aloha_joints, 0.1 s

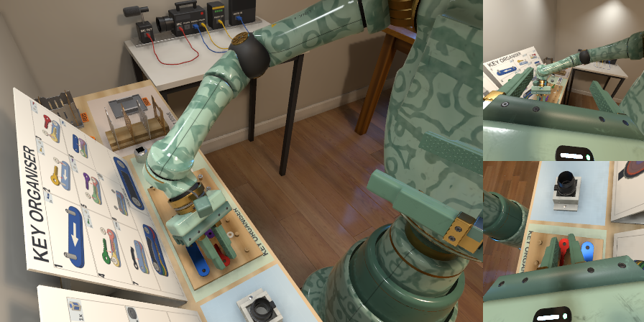R joints 63 36 -79 69 133 -78 112, 483 -148 28, -20 61 -77, 95 31 0, 20. L joints 23 28 -20 143 -120 65 -42, 341 18 354, 21 -97 -7, -97 -21 -12, 110. Torso joints 366. Base. Camera 613 134 577, -37 -63 -69, -87 50 1
[0.395, 0.483, -0.347, 2.489, -2.103, 1.137, -0.731, 1.00, 1.095, 0.634, -1.381, 1.209, 2.320, -1.369, 1.958, 0.18, 0.366, 0.000, 0.000, 0.000]

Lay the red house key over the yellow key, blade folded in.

[0.395, 0.483, -0.347, 2.490, -2.103, 1.137, -0.731, 1.00, 1.098, 0.640, -1.382, 1.220, 2.321, -1.370, 1.965, 0.13, 0.366, 0.000, 0.000, 0.000]
